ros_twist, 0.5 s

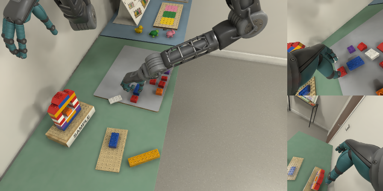R 379 -85 475, 0 0 -100, 100 0 0, 96, tips 15 -12 123, 21 106 124, 4 106 125, -13 107 122. L 114 42 82, 1 0 -100, -19 98 0, 39, tips 15 -20 124, 24 -74 126, 7 -73 125, -10 -40 66. Base. Camera 653 391 800, -56 -31 -77, -47 88 0

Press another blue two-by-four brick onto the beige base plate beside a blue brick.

right_twist: {linear: {x: 0.000, y: 0.000, z: 0.000}, angular: {x: 0.00, y: 0.00, z: 0.00}}
right_gripper: {position: 0.096}
right_thumb: {thumb_x: 0.000, thumb_y: 0.000, thumb_z: 0.000}
right_index: {index_x: 0.000, index_y: 0.000, index_z: 0.000}
right_middle: {middle_x: 0.000, middle_y: 0.000, middle_z: 0.000}
right_ring: {ring_x: 0.000, ring_y: 0.000, ring_z: 0.000}
left_twist: {linear: {x: -0.104, y: -0.019, z: -0.034}, angular: {x: 0.01, y: 0.00, z: -0.05}}
left_gripper: {position: 0.039}
left_thumb: {thumb_x: 0.000, thumb_y: 0.000, thumb_z: 0.000}
left_index: {index_x: 0.000, index_y: 0.000, index_z: 0.000}
left_middle: {middle_x: 0.000, middle_y: 0.000, middle_z: 0.000}
left_ring: {ring_x: 0.000, ring_y: 0.000, ring_z: 0.000}
cmd_vel: {linear: {x: 0.000, y: 0.000}, angular: {z: 0.000}}
